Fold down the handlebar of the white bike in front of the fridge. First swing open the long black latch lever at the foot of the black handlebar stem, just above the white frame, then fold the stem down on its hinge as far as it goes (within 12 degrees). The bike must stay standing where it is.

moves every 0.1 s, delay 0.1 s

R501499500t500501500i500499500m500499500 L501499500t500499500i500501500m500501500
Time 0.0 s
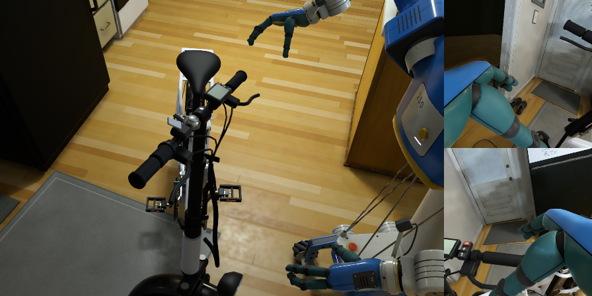C548 R534677508453560435419501559096t515488623i521606624m504606625e635647584 L549697352453561564585511552096t515512623i521394624m504394625e654728338

R502501503499500501500t500511501i500489501m500488500 L500500503499500500500t500489501i500512501m500512500
R503504506498499501500t500510503i500494502m500496501 L499502506497499499500i500514501
R504511514496498502500t500507501i500494501m500496500 L496506515494498499500t500486501i500513500m500512500
R505519523493496504500t500503500e526530510 L492511524491496498500t500487500i500512500m500512500
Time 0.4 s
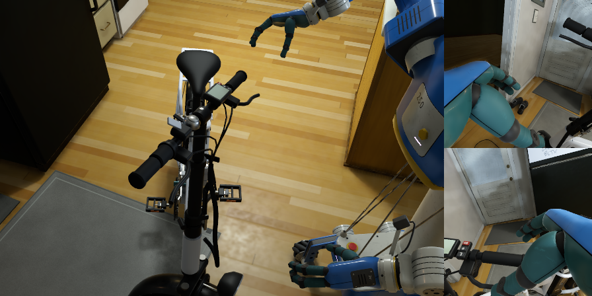C548 R535679509453559434419501559088t515496625i521599626m504600626e636648585 L548698353453563562585512552081t515502624i521407625m504405625e653728338

R507528533489495506500t500514501i500491501m500494500e538542511 L487517535487495497500t500487500i500512500m500512500
R508535539486493507500t500499499i500499499m500496500e541549507 L484521543483495497500t500488500i500512500m500512500
R509541543484493507500t500497498i500500499m500496500e541541502 L482523548480496499500t500489500i500512500m500512500
R510541541483493508500t500500499i500500499 L482524549479496500500t500490500i500505500m500511500
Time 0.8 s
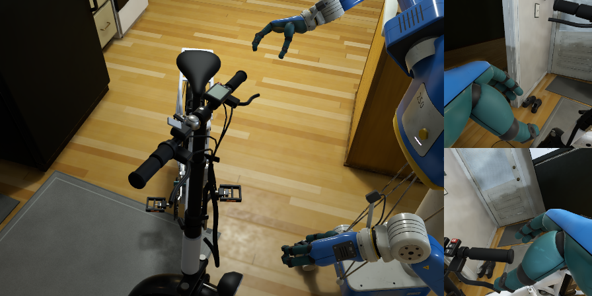C548 R537692523455541421414503551079t515500625i521593626m504595626e653667588 L542708369452577543581521554048t515485625i521423625m504421625e647729338

R510541539483494508500t501520500i500488501m500492499 L481524548480497502500t500498500i500505500m500505500
R511540537482494507500t500505501i500496501m500497500e502498499 L481525547480497503500t500498500m500503500
R512540533482494506500t500493499i500504499m500502500 L481525546480498504500t500501500i500501500
R513541530481494506500i500508499 L481524546480498505500t500491498i500506499m500504499
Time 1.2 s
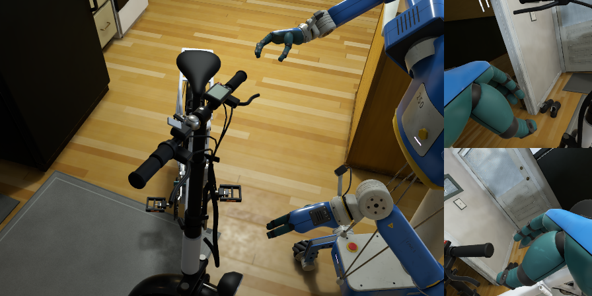C548 R541708538459516410410506542068t515507626i521589626m504592625e657668588 L534718387448583518578538549038t515481625i521428625m504427625e633732345

R514543527481497505500t500492499m500503500 L481523546480498506500t500499500i500501500m500501500
R516545525480499504500 L482522545481499508500t500491499i500506499m500503499
R521548520482502501500 L482522544481499509500t500502501i500497501m500499501
R524549514485506499500 L483522542482499509500i500497500m500499500
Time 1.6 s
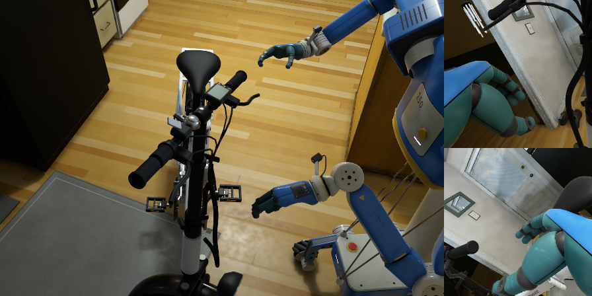C548 R547725548461490409408511538080t515499625i521594626m504594625e654681588 L525728404440580495573557538029t515475624i521432625m504430625e623738357

R526551511489511496500 L483522541482499510500
R526549512493515495500 L484521540482499510500e480504530
R525547515498517493500 L483520539482499511500e478502530
R525546517502518493500 L483520539483498512500e478501532
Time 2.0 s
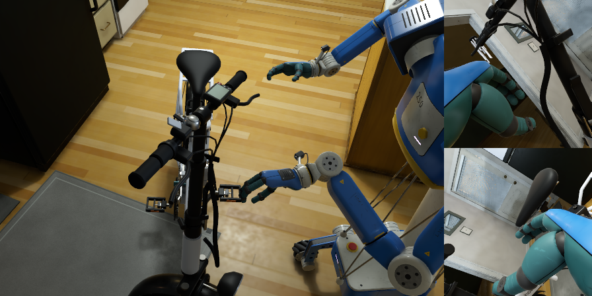C548 R556745554444483419418522552080t515499625i521594626m504594625e664696583 L518736420430567475563574523035t515478625i521428625m504428625e614740370

R523544520504518493500 L483521537484498512500e479501534
R522543523505518494500 L484520537484498512500e479498536
R520543526507518494500 L485518533485499511500
R520543527508518494500 L487515529487499510500
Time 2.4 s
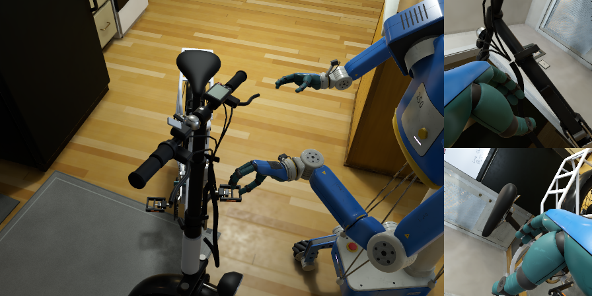C548 R564764564425494434435524572080t515499625i521594626m504594625e675707574 L511744435421547460549587506035t515478625i521428625m504428625e606740384

R518538526507516495500 L490511521491499508500
R515532523506514496500 L494506514494500505500
R510523517505510497500 L498502506497500503500
R507515511504506498500 L500500501
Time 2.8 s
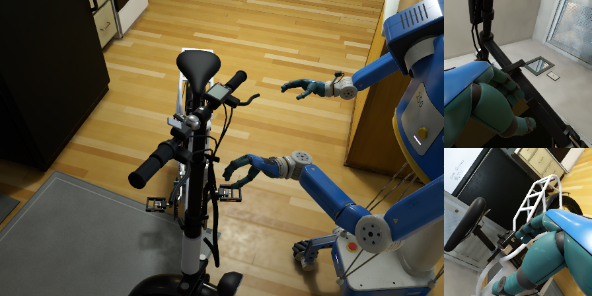C548 R569778574414504450451521585080t515499625i521594626m504594625e679716566 L507747441418536455541591497035t515478625i521428625m504428625e603739392

R505507506502503499500
hold
R501499499500501500500 L501499499
hold
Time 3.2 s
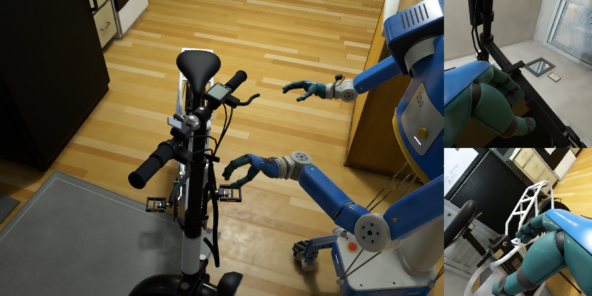C548 R570780576412505452454519587080t515499625i521594626m504594625e680717565 L507747441418536455541591498035t515478625i521428625m504428625e603739392

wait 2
R501498500
R501497500 L501498499
R501496499 L502498498
hold
